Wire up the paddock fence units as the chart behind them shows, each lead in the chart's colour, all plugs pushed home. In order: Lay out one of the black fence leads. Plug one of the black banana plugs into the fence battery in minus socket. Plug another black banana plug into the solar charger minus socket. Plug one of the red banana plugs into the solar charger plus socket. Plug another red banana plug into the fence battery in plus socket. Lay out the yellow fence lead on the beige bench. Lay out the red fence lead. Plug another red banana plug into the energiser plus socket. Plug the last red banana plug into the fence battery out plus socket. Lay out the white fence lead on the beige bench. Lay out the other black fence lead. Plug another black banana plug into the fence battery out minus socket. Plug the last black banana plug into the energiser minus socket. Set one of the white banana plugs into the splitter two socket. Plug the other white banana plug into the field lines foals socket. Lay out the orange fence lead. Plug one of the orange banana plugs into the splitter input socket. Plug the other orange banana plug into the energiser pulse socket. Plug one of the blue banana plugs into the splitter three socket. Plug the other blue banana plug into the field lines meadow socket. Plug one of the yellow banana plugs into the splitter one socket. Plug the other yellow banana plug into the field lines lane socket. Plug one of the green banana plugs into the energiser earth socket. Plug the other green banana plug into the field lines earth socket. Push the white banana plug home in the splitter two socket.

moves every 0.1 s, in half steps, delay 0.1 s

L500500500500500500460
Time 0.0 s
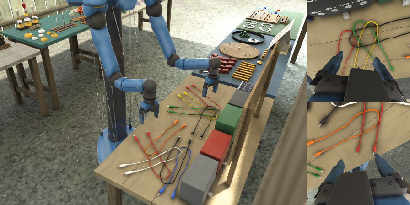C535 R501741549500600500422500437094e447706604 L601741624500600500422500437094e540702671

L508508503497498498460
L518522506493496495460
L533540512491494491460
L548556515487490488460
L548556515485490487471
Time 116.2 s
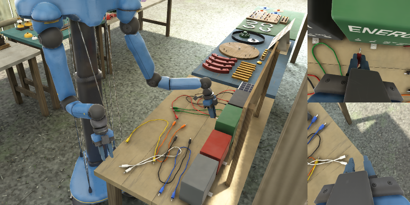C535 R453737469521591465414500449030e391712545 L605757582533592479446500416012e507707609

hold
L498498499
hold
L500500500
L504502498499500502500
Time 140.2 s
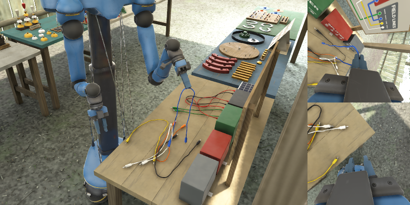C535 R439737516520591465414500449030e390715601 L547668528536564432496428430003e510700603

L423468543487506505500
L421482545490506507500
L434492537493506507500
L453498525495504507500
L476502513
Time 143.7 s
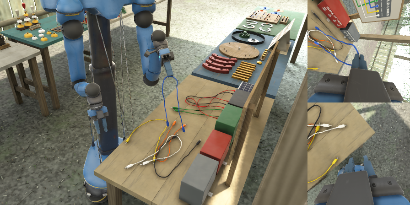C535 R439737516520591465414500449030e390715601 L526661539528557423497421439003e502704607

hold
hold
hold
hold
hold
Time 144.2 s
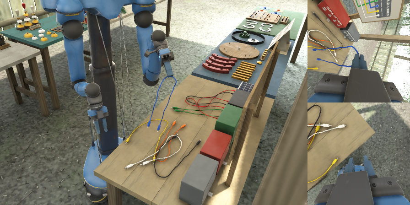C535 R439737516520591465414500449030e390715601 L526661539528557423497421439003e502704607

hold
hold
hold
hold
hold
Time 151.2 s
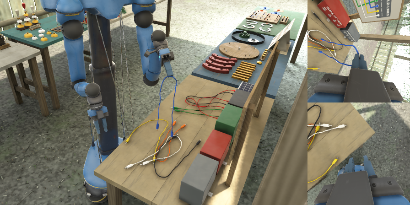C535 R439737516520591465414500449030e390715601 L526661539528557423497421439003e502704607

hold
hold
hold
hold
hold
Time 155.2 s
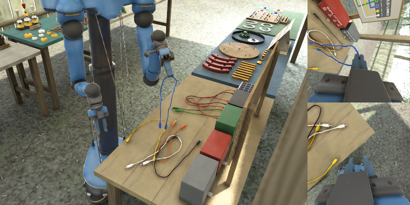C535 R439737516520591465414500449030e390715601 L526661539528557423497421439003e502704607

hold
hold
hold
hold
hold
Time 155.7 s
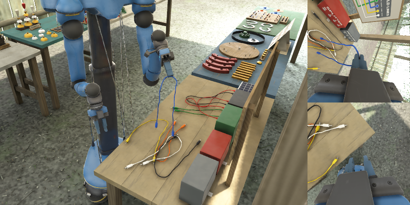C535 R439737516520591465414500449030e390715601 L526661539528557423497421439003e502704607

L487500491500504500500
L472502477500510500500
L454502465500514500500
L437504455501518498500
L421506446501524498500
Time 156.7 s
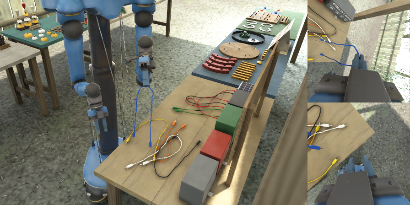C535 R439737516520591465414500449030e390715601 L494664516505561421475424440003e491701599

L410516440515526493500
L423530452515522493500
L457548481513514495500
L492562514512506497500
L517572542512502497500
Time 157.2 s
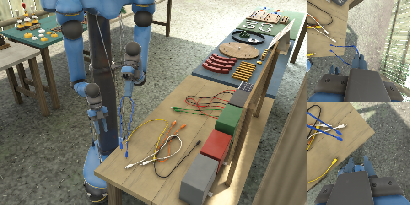C535 R439737516520591465414500449030e390715601 L476673504495571430459434437003e483695591

L530576561511498495500
L536578573511498495500
L537578578512498494500
L537580578512498494500
L537580578512498494500
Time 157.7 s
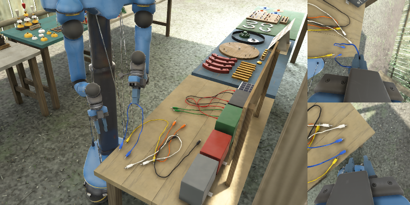C535 R439737516520591465414500449030e390715601 L484694522499578438457443430003e486707610

L537580578509498494500
L539578580506498495500
L539578580505498493500
L536578580503496492500
L536578580503496492500
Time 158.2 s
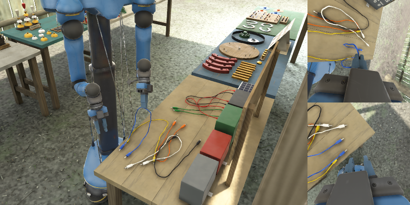C535 R439737516520591465414500449030e390715601 L495716544504582443455450426003e488715639

L537578578501498491500
L537578578501498491500
L539580580501496491500
L539580580503496490500
L537578578503496490500
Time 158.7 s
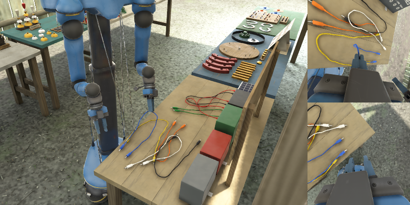C535 R439737516520591465414500449030e390715601 L505738566512582444454455424003e483712671

L537578578504496488500
L537576576505496486500
L532568569505496486500
L527558559504496488500
L522544545504496491500
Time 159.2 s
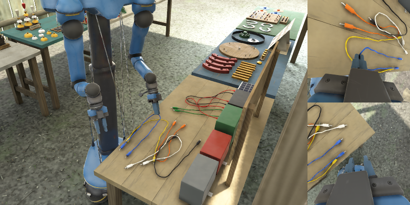C535 R439737516520591465414500449030e390715601 L515758586523582448451463421003e471703689

L515530530503496495527
L508516516502498497500
hold
hold
hold
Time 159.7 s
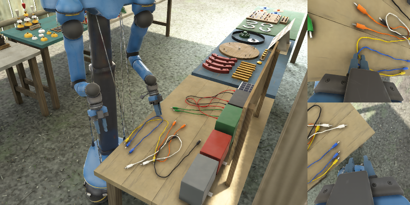C535 R439737516520591465414500449030e390715601 L517764592528582450451467419018e466701691

hold
hold
hold
R506500526 L501478498506498502500
R510500551 L503460492510496503500
R513500561 L512458462515492503500
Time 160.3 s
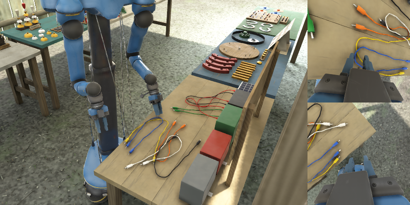C535 R440737520520591465414500449030e389714602 L518760591527584453453469418030e467701691

R512500555 L522468427518490506500
R508502533 L530478403518492506500
R504502508 L532488393517492504500
L532494390515492506500
L531496392515492506500
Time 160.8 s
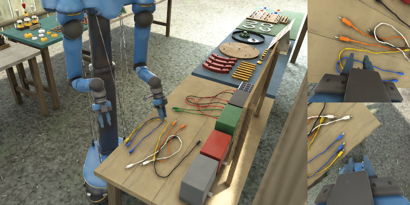C535 R442737530520591465414500449030e383713608 L524754569527591468461480410030e481713666

L530498393515492506500
L530498393514490508500
L530500393514490508500
L531502392514490508500
L531504392514492508500
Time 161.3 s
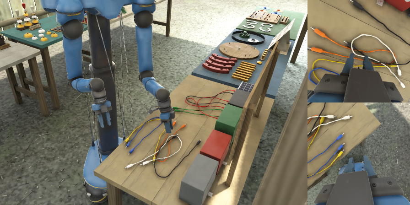C535 R442737530520591465414500449030e383713608 L533754539522596484470491405030e494712627

L530504396514492508500
L527504411511492505500
L520502431507492505500
L510500463503496502500
hold
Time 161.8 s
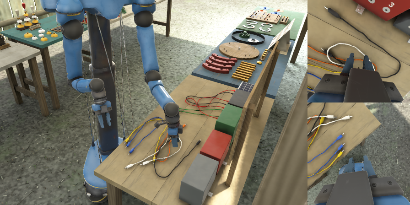C535 R442738529520591465414500449030e383713608 L540755515518598497478501403030e505696595

hold
hold
hold
hold
B501497500
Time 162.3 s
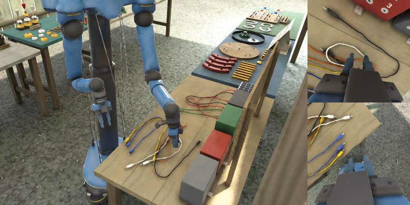C535 R442738530520591465414500449030e383713608 L540755515518598496477501403030e505695593

L500500500 B506489500
B514476500
B521464500
B527455500
B530450500
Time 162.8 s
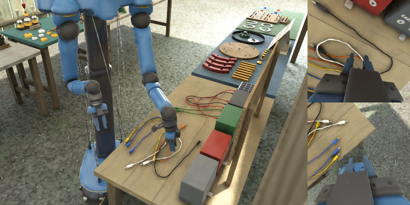C535 R436737519520591464414499449030e378713599 L534755505517598496477500403030e500695585

L497502493 B531449500
B529451500
B526456500
L503498507499500502500 B521464500
B515475500
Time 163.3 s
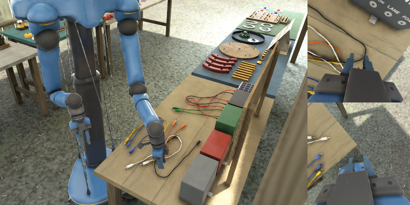C535 R420738490521591465414500449030e363713571 L518756476518598497477501403030e485695557

L502498504 B507487500
hold
hold
hold
hold
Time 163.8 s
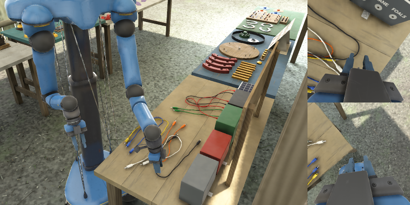C535 R417737486520591465414500449030e359713564 L515756472517598496477500403030e481695550

hold
hold
hold
hold
hold
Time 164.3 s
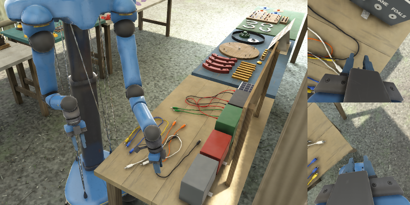C535 R417738485520591465414500449030e359713564 L515756471517598496477501403030e481695550

hold
L507518500500508500492
L512538497500514500500
L512548497500514500500
L510548497499512502500
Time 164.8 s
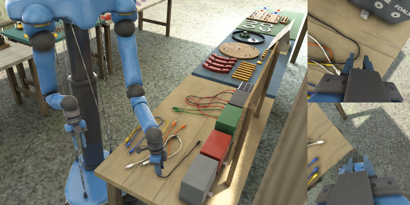C535 R417738486520591465414500449030e359713564 L517761471517598495471500404030e482694549

L506542502
L503532502498502499478
L500518500
hold
hold
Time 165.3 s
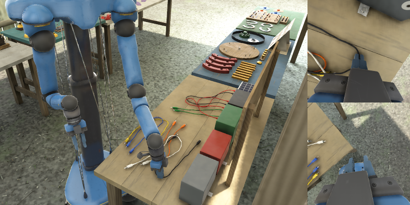C535 R417737486520591465414500449030e359713564 L518770471516598494467500406003e483693548

hold
hold
L502482501498500499500
L500460500496500499500
L499438502491500499500
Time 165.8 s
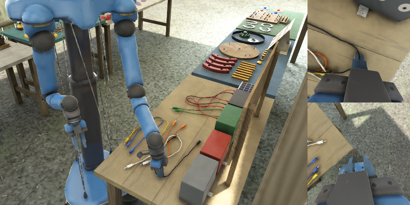C535 R417738486520591465414500449030e359713564 L518767471517598493467499406003e483694549

L499420502488500499500
L499410502485500497500
L500408500483500496500
L498408499481500496500
L500406497481500496500
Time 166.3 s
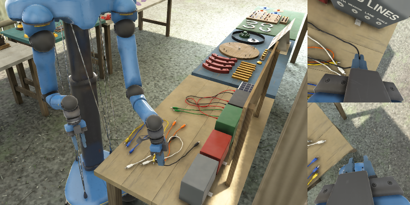C535 R417738486520591465414500449030e359713564 L518744471519596480466487407003e480700557

L500406500481502496500
L500404500481502496500
L498406499482500494500
L498408499482500494500
L498408499481502496500
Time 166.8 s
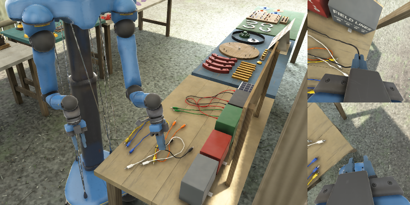C535 R417738486520591465414500449030e359713564 L518716471524589461464470411003e479702560

L500406500481502496500
L500406500481502496500
L500406500482502494500
L498406499482502494500
L494408501481502496500
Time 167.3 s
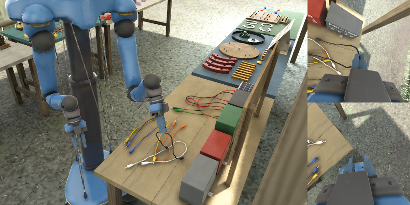C535 R417738486520591465414500449030e359713564 L517690471527579445461456419003e481700557

L485410507478502496500
L474414516478504496500
L454428526480504498500
L440444533480504500500
L430464539480504503500
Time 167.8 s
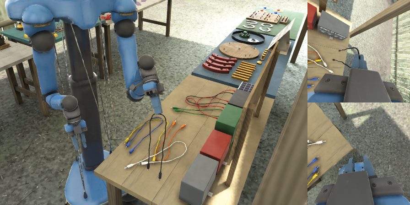C535 R417738486520591465414500449030e359713564 L510670475527567431458443429003e481699555

L429478540482506504500
L441488534487506505500
L458496524489504505500
L479500512
hold
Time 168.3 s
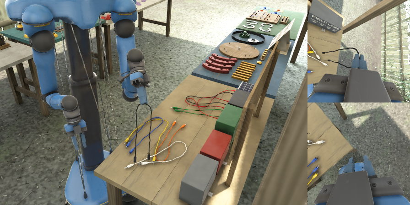C535 R417738486520591465414500449030e359713564 L494666484521558421457433440003e474704562

hold
L501500498
hold
hold
hold
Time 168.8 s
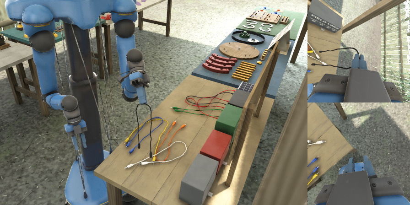C535 R417738486520591465414500449030e359713564 L494666484521558421457433439003e474704563

hold
hold
hold
hold
hold
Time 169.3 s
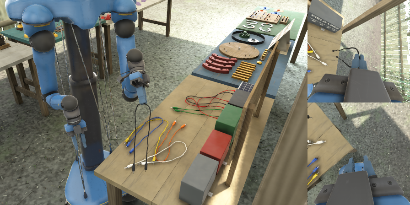C535 R417738486520591465414500449030e359713564 L494666484521558421457433439003e474704563

hold
hold
hold
hold
hold
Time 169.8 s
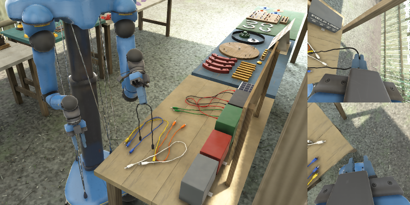C535 R417738486520591465414500449030e359713564 L494666484521558421457433439003e474704563

hold
hold
hold
hold
hold
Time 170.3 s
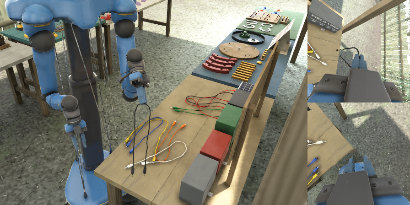C535 R417738486520591465414500449030e359713564 L494666484521558421457433439003e474704563

hold
hold
hold
hold
hold
